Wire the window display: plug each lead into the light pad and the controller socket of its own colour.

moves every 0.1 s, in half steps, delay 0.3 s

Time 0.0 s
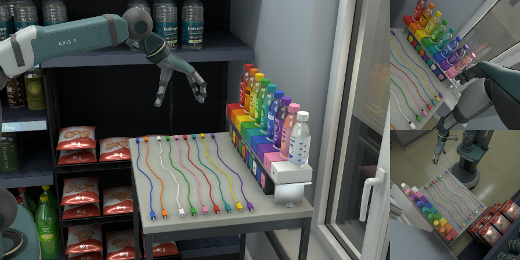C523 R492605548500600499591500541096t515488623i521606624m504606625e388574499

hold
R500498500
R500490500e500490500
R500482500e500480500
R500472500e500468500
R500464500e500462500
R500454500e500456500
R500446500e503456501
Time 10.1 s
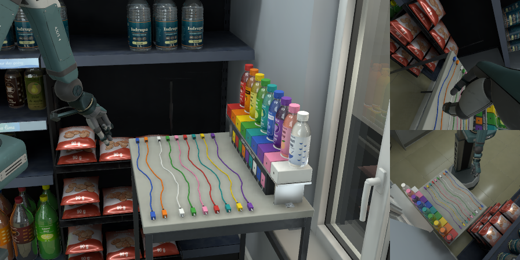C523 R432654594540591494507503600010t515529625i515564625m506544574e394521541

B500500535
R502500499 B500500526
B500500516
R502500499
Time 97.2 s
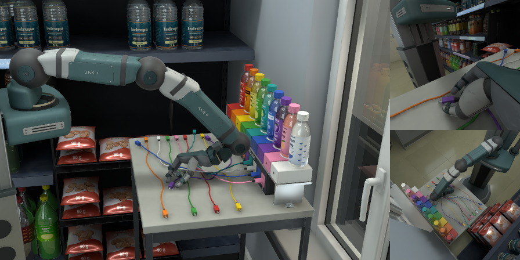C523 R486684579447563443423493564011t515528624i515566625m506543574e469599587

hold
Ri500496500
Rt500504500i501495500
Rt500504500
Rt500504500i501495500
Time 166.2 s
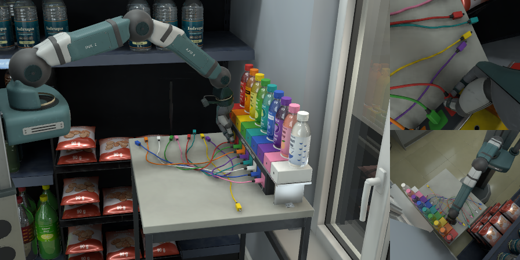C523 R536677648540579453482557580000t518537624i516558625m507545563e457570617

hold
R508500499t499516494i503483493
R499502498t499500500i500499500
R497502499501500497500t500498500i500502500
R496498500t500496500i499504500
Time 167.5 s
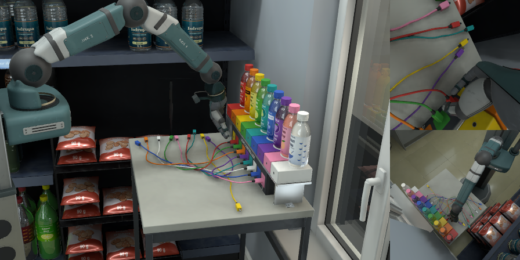C523 R529671644542578454490554583011t516528625i515565625m507544568e453557615

R503496413511540495500
R508496414511540495500
R510496415511538495500
R511498416511538495500
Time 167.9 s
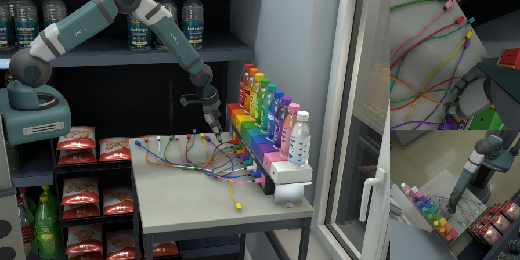C523 R523668626533581451513548587010t515529624i515565625m506543573e450546606

R514498417510538493500m500500501
R515498419512538493500
R515498419512538493500
R514500417512536493500
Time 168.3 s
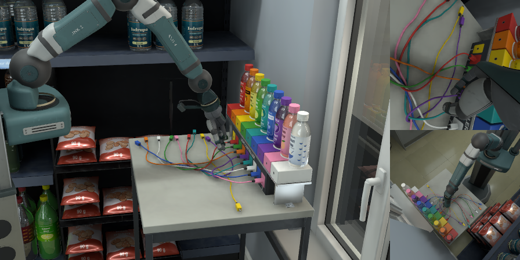C523 R525667609522584450538540583010t515529624i515565625m506543574e450543597

R516500417512536493500
R516500418511536491500
R516502417511538491500
R514502417511536491500
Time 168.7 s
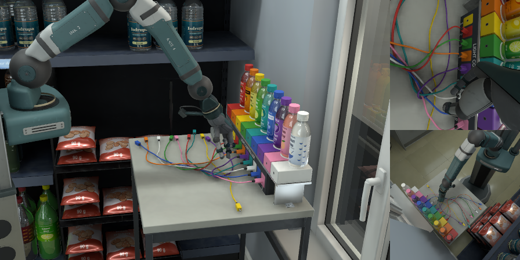C523 R527667593513587452561531573010t515529624i515565625m506543574e451542589

R514504417511536491500
R515504419511536491500
R513508424511534491500
R512512429510530489500
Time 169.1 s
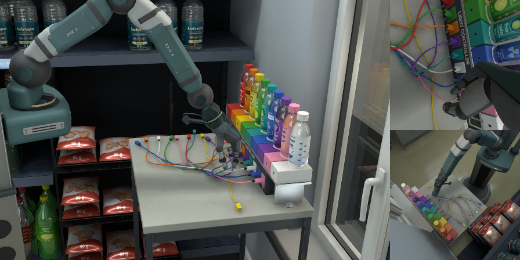C523 R530668577507590457580521557010t515529624i515565625m506543574e452543580

R508522429509530490500
R509530431509528491500
R507532442508522492500
R506528458506516493500
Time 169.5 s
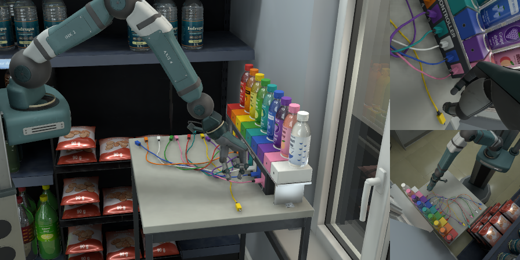C523 R533670562504593464592511537010t515529624i515565625m506543574e454545573

R500516476503510497500
hold
hold
R500500500
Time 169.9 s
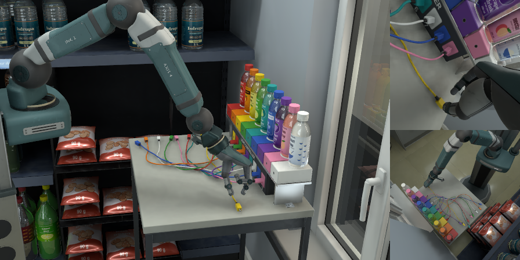C523 R534676551503595469597504522010t515529624i515565625m506543574e456551567

R502502499
R504518500500502500500
R504534500503502501500
R503540501
R501534502
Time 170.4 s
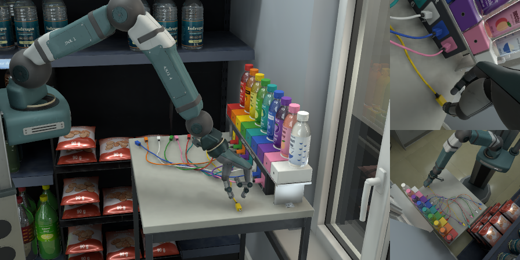C523 R534676550503595469598504520010t515529624i515565625m506543574e457551566

R500520500
hold
hold
Rt500504500i500496500
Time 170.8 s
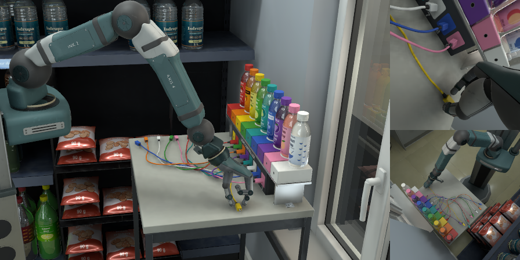C523 R535683550502596470598504519010t515529624i515565625m506543574e459557566

hold
hold
Rt500504500i501495500
hold
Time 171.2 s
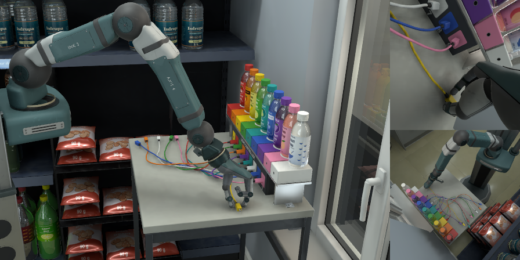C523 R535684550502595470598504519008t515531624i515564625m506543574e460557565

Rt500503500i501495500
Rt499500500i500498500
Rt500507498i501491497m500500498
Rt501514495i502485494m500500497
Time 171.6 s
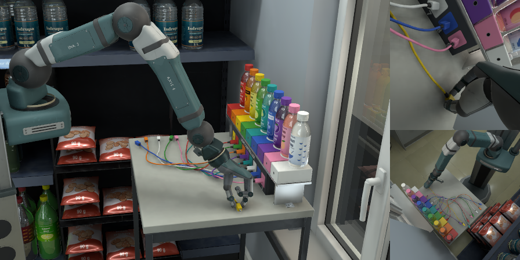C523 R535684550502595470598504519003t515534624i516560626m506543574e460557565

Rt502519493i503481492
R500498500m500500497
R499480507499496503500t502519493i503482493m500500497
R497456517495490504500t502516494i503485494m500500497
R491428530492482508500t502510497i502491497m500500497
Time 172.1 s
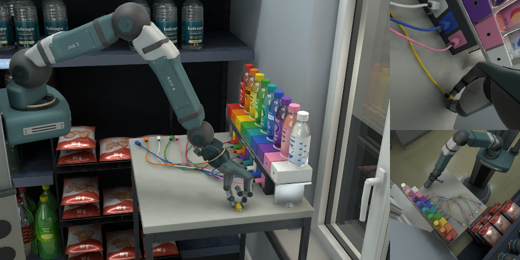C523 R535684550502595470598504519000t515535624i516558625m506544572e460557565

R486416543490474511500t501508498i501492498m500500497
R476426559489470514500i501491497m500500497
R463446569489466514500t501511497i501489496m500500497
R457460576488464512500t502513495i502487495m500500497
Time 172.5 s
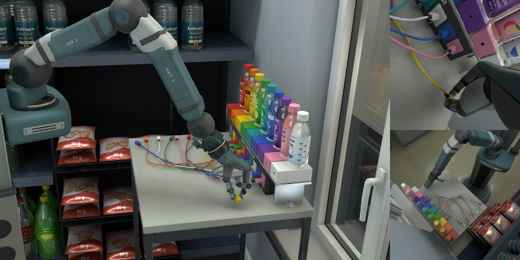C523 R534676553502595468596507526000t515536624i516558625m506544569e457551568

R454468579488464512500t502516495i502486495m500500497
R452474580490464511500t502517494i503484494m500501498
R452478580490466513500t502519493i503482493m500501498
R454480579490464511500
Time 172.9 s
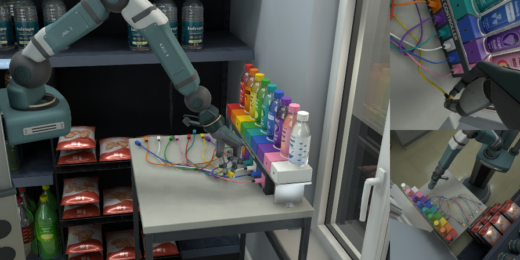C523 R529665564502592461588517543001t515535624i516558625m506544566e449539575

R453480577490464511500
R453482577491464509500t502515495i503484494
R453484577491464509500t502513495i502486495
R457486576491464509500t502511496i502488496
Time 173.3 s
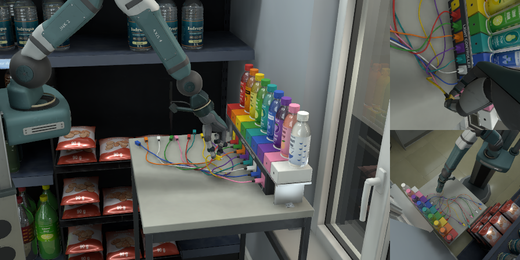C523 R518659581506588454571529564001t515536624i516558625m506545563e443533583

R461488576491464509500t502510497i502490497
R465492579491462509500t501508498i501492497
R468494580491462509500
R475500581491464509500
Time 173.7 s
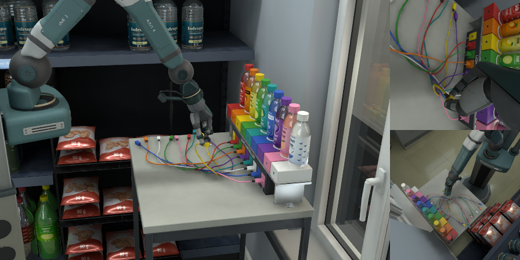C523 R509655596514585450550537578001t515536624i516558625m506545563e437528589

R481504585492464506500
R491512589492462506500
R502520593492462506500
R518532595492466506500
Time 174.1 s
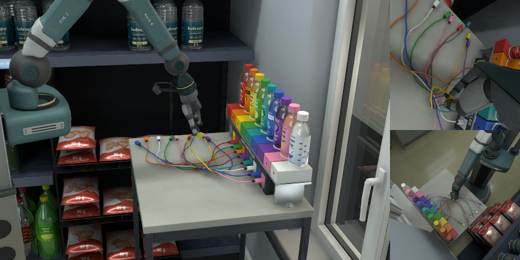C523 R503654609522583449529544585002t516535624i516559625m506545563e434527596

R531542596493470505500t501510497i502490497
R543550592495474502500t501512496i502488496
R547550586495478502500t502514495i503486495
R544544575496482502500t502516494i502484494
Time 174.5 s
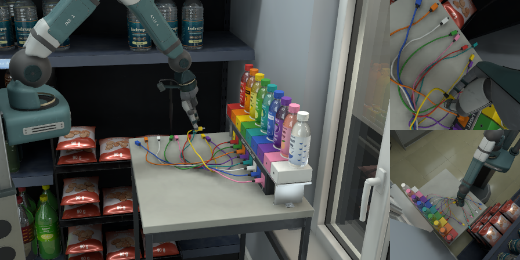C523 R504658630533581451501551586002t516535624i516559625m506545563e438533606

R540536561498486501500t503518493i503482493
R537530545498490501500i503481492
R538528536
R540526526500498500500
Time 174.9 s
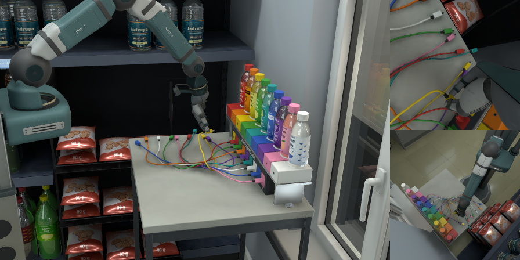C523 R513668647538580454486554583001t515536624i516558625m506545563e446547616

R543524518
R542522512
R536520508502502499500
R522512506
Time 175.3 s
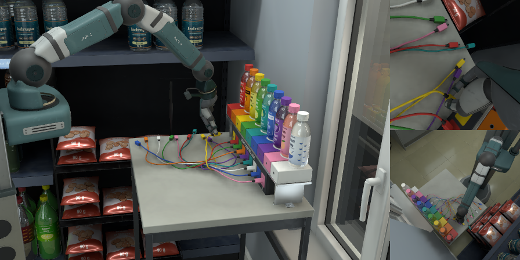C523 R521674655539580454482555581000t515536624i518558625m506545563e451559621

hold
Rt504515495i500484494
Rt504509497i499490496
R502500499t504507498i500492497
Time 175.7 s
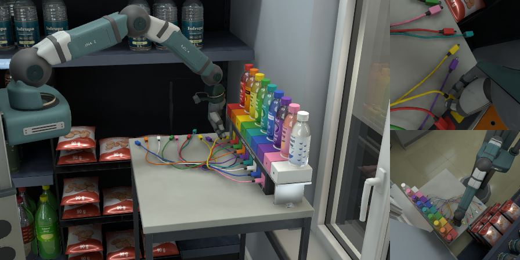C523 R528677657539580454483555581000t515536624i518558625m506545563e454568622

R506500499505508496500i501492498
R510500498508514494500t502508498
R511500500510516493500
R512500501507510495500
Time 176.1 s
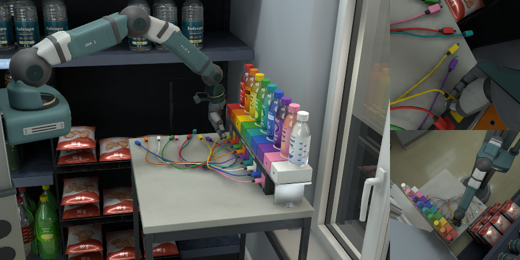C523 R528677657539580454483555582001t516536624i516558625m506545562e454568622

R510498502
R510498502
R510500502500500500500t501510497i501491497
R510500502t500512496i502489496
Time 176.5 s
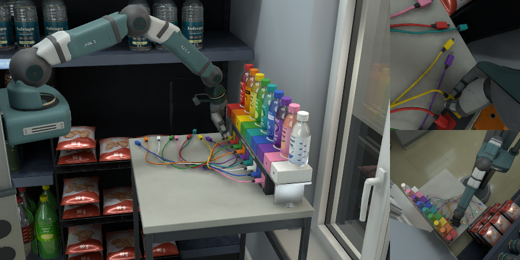C523 R531678656539580455493552585002t516535624i516558626m506545562e454567621

R505500502t499514495i502487495
Rt500516494i503485494
Rt500518493i503484493
Rt500519493i503483493
